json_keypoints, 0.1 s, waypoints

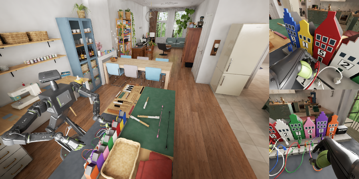R 518 -285 114, 28 54 -79, 90 -44 1, 10, tips 15 29 124, 15 65 125, 6 44 74, -10 40 66, -21 39 60. L 664 -28 57, 46 -42 -78, -65 -76 2, 10, tips 15 -29 124, 15 -64 125, 7 -44 74, -10 -40 66, -22 -39 59. Base. Camera 1183 -753 1077, -27 82 -51, 95 30 -2
{"right": {"points": [484.2, -350.0, 209.4, 504.1, -278.0, 114.3, 530.9, -291.2, 114.6], "thumb": [14.9, 29.2, 124.2], "index": [15.3, 64.6, 125.1], "middle": [6.3, 43.8, 73.8], "ring": [-9.9, 40.1, 66.3], "little": [-21.0, 38.9, 59.9]}, "left": {"points": [608.4, 22.3, 151.0, 654.6, -38.9, 57.5, 673.9, -16.4, 57.0], "thumb": [14.8, -29.4, 124.3], "index": [15.0, -64.4, 125.3], "middle": [6.6, -43.7, 73.7], "ring": [-9.8, -40.1, 66.1], "little": [-21.6, -39.3, 59.2]}, "base": [0.0, 0.0, 0.000]}

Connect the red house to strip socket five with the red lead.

{"right": {"points": [484.2, -350.1, 209.0, 503.6, -277.9, 113.9, 531.3, -291.5, 114.2], "thumb": [14.4, 29.3, 124.0], "index": [15.2, 64.4, 125.1], "middle": [6.1, 44.0, 73.3], "ring": [-9.9, 40.2, 65.7], "little": [-20.8, 38.8, 59.9]}, "left": {"points": [609.2, 23.0, 169.6, 655.6, -38.1, 76.2, 674.5, -15.9, 75.7], "thumb": [14.5, -28.9, 124.3], "index": [14.8, -64.6, 125.3], "middle": [6.6, -43.6, 73.8], "ring": [-9.9, -40.8, 65.9], "little": [-21.4, -39.3, 59.4]}, "base": [0.0, -0.3, 0.000]}
